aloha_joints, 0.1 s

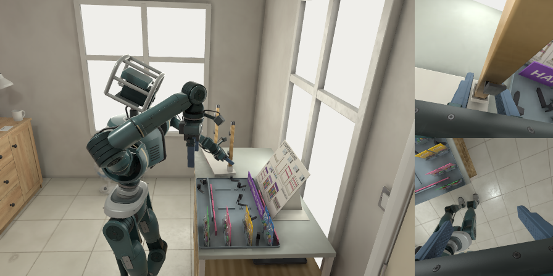R joints 166 57 -128 97 -50 115 -145, 333 -338 509, 1 0 -100, 0 -100 0, 110. L joints 3 77 -29 111 -163 46 75, 478 459 91, 72 24 -65, 31 -95 0, 36. Torso joints 490. Base. Camera 434 -1200 933, -6 92 -38, 100 8 3
[0.050, 1.345, -0.502, 1.945, -2.846, 0.804, 1.311, 0.32, 2.899, 0.993, -2.239, 1.695, -0.875, 2.001, -2.524, 1.00, 0.490, 0.000, 0.000, 0.000]

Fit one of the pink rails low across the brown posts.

[0.035, 1.358, -0.498, 1.957, -2.854, 0.803, 1.331, 0.32, 2.899, 0.993, -2.239, 1.695, -0.875, 2.001, -2.523, 1.00, 0.490, 0.000, 0.000, 0.000]
